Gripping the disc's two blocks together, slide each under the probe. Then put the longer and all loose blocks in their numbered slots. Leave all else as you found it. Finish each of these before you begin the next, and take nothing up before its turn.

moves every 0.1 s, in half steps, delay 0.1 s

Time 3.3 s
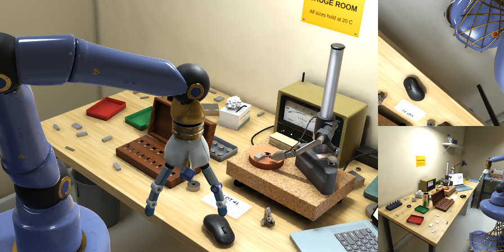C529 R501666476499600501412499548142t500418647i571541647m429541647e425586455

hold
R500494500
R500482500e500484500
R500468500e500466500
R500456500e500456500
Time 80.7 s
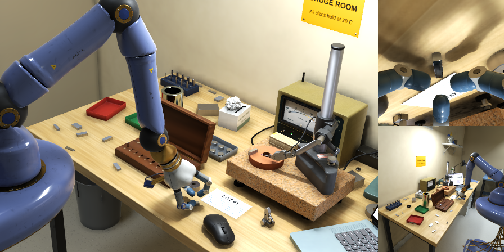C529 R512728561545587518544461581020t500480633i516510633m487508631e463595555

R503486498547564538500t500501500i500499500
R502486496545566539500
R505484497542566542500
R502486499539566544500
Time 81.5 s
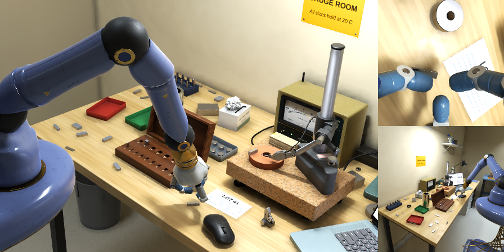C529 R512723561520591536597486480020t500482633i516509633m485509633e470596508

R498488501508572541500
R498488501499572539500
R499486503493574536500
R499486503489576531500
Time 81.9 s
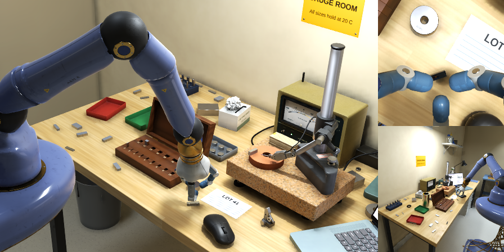C529 R511720561511594533571516432020t500482633i516509633m485509633e469593514

R499488503484576527500
R499488503481576525500
R499488503479576519500
R501492502478574514500
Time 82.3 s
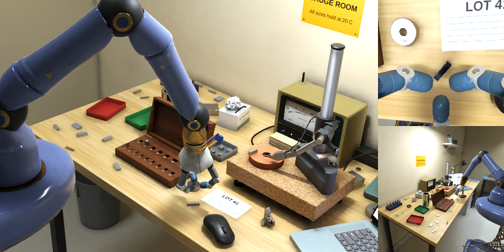C529 R511718561505598519518518403020t500482633i516509633m485509633e465589535

R501496502479570512500e479512584
R499504503479560509500
R497520499486536504500
R500530500494516502500
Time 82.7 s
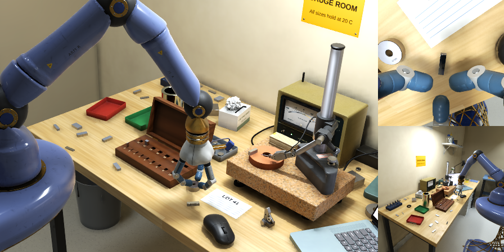C529 R511717561501600503466503406020t500482633i516509633m485509633e461591552

R501522497
R500508500
hold
hold
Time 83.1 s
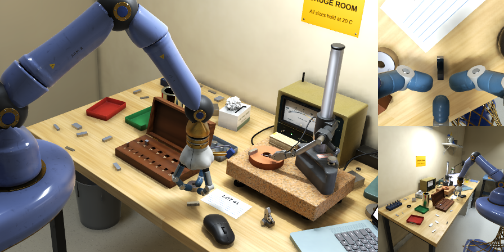C529 R511721561500600501459501409020t500482633i516509633m485509633e462594555

R489516498
R476532497500502500500
R472540497498504501500
R472540497
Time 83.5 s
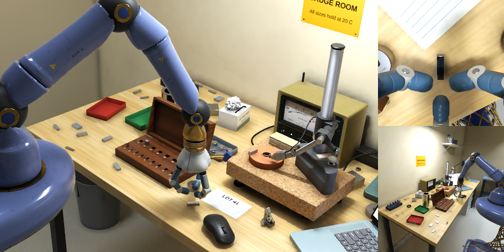C529 R508725560500600500459500409020t500482633i516509633m485509633e463595556

R480534499500502500500
R492526498
R497522499
R500520500
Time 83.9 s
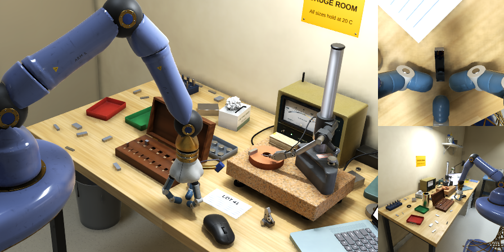C529 R504732560500600500457500410020t500482633i516509633m485509633e465599557

R500512500
hold
hold
R500500500500502500500t500505500i496498500m504498500
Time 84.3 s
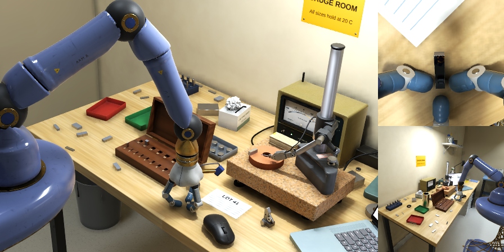C529 R504734560500600500457500410019t500482632i515509632m485509632e466601557

R500496500
R500496500500502500500i496498500m504498500
Rt500504500i496498500m504498500
Rt500500499i498499499m501499499
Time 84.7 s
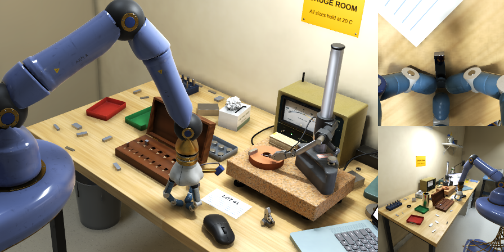C529 R504734560500600500456500410011t500487632i512507633m489507632e466600557

hold
Rt500501499i498498498m501499499
Rt500502500
hold
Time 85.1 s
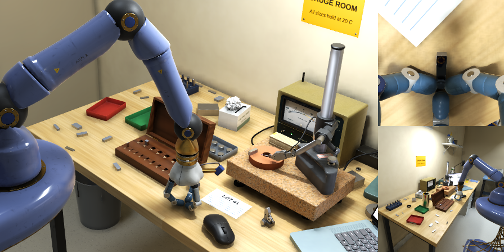C529 R504734560500600500456500410009t500487632i511507632m491505631e466600557

hold
hold
R500494500i499498499
R502490499
R504488499
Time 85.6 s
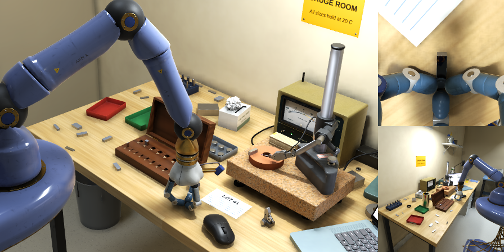C529 R504734560500600500456500410008t500487633i511507632m491505631e465600557

R507486500i500498500
R510486501
R510488501
R506494501m499500501
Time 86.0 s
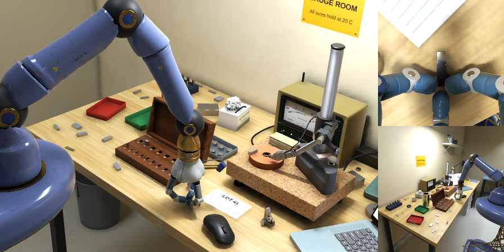C529 R506731560500600500456500410008t500487633i511507633m491505631e465599557

hold
hold
hold
hold
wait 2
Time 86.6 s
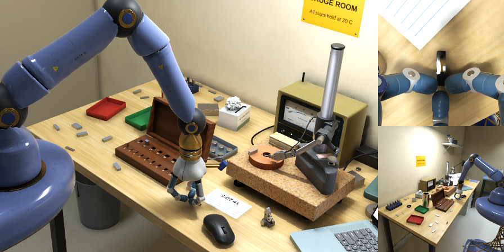C529 R507730560500600500456500410009t500487633i512507633m491505632e464598557

R499486506496490498500t500502499i497497498m502500499
R494472513494478494500
R488472522487462492500t500503498i496497497m502499498
R486478529482448488500m501499499
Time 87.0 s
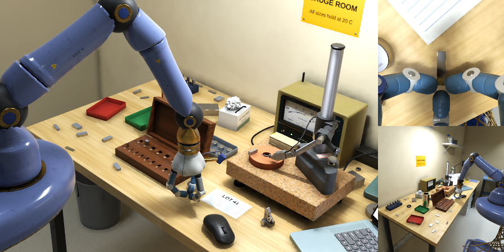C529 R506726562503600497466498406008t500487633i511507633m492505631e462596559

R483482535478440488500
R481480537475436491500
R483480535471436493500
R484482537470438494500
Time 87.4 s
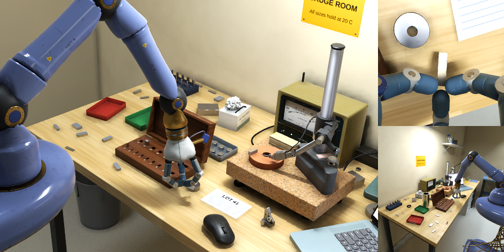C529 R503722569515598485511483402007t500488633i510507633m493504630e451593570

R482482538468438495500
R481482537465438497500i498496498
R481482537464440500500e438516548
R482482538461442502500e442518543
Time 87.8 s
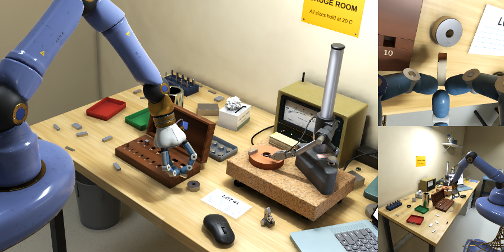C529 R499718576528592472552461424007t500488633i510507633m493504630e436595583

R484482537459444503500
R483484535457444504500
R483484535457446507500
R481482537453448509500
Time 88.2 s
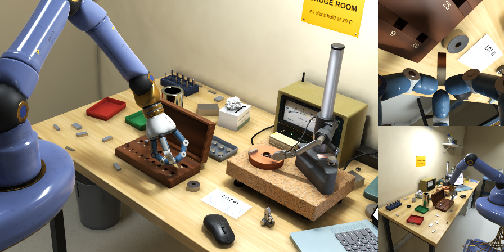C529 R496714584540582459578446468007t500488633i511507633m493504630e424599592

R481484537452450510500
R483484535451452513500
R485488532456460513500
R487494528462468511500
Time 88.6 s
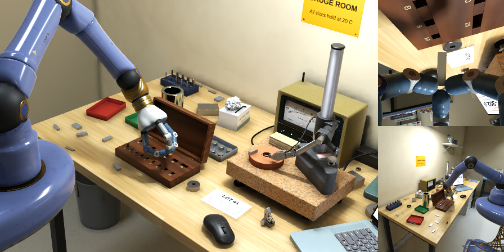C529 R492710591550570449585451517007t500488633i511507633m493504630e417603596

R491508518471476507500
R495522511482486505500
R498528504492494503500
R500528500
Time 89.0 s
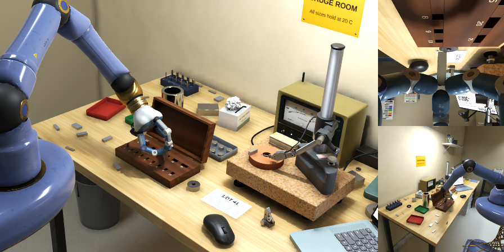C529 R491712595555563445584461539007t500488633i511507633m493504630e415610600

R500518500
hold
hold
hold
hold
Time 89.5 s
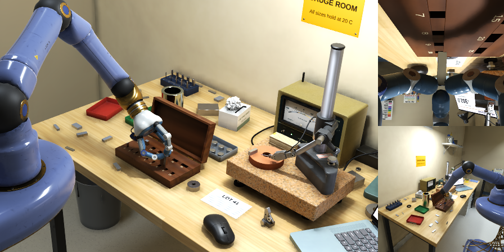C529 R491715595555563445584461539007t500488633i511507633m493504630e415613601

R501502497503498508500
R501506494507496514500
R502506492508496516500
R501506494507496514500
